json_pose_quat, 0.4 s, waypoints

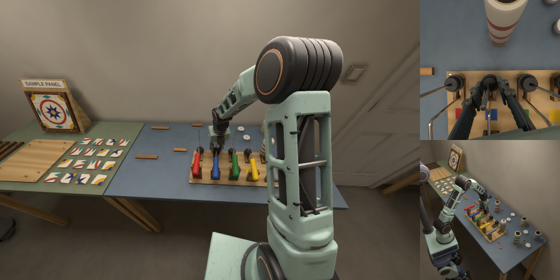R 517 224 70, 19 8 -98, 39 -92 0, 35. Base. Camera -1 151 674, 68 14 -71, 21 -98 0
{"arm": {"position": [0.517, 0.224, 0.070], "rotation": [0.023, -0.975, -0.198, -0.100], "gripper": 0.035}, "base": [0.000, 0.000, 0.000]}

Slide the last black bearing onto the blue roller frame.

{"arm": {"gripper": 0.057}}
